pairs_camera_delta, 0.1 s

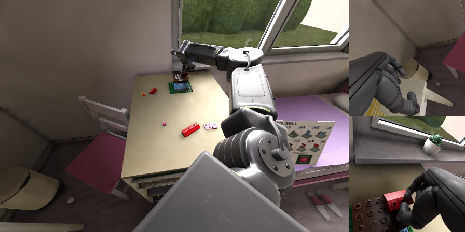R 71 -285 760, -19 53 83, 63 -58 52, 3, tips 14 25 91, 16 44 91, 5 38 53, -9 36 47, -18 35 43. L -585 227 205, 1 67 74, 77 46 -43, 22, tips 14 -16 90, 13 -63 92, 5 -37 63, -8 -34 55, -18 -33 50. Base. Head -45 48. Camera 1293, 0 -67 -74

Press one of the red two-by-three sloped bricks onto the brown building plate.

R: position x=-3 y=-1 z=-5 rotation rx=-4.9 ry=+2.1 rz=-1.9 grip=+6 thumb thumb_x=+0 thumb_y=-5 thumb_z=+0 index index_x=-1 index_y=+8 index_z=+0 middle middle_x=+0 middle_y=+0 middle_z=+2 ring ring_x=+0 ring_y=+0 ring_z=+1 little little_x=+0 little_y=+0 little_z=+2 | L: position x=+0 y=+0 z=+0 grip=+1 thumb thumb_x=+1 thumb_y=+0 thumb_z=+0 index index_x=+0 index_y=+0 index_z=+0 middle middle_x=+0 middle_y=+0 middle_z=-1 ring ring_x=+0 ring_y=+0 ring_z=+0 little little_x=-1 little_y=+0 little_z=-1 | base forward=+0 left=+0 turn_left=+0.0 | head pan=+0.1 tilt=+0.0
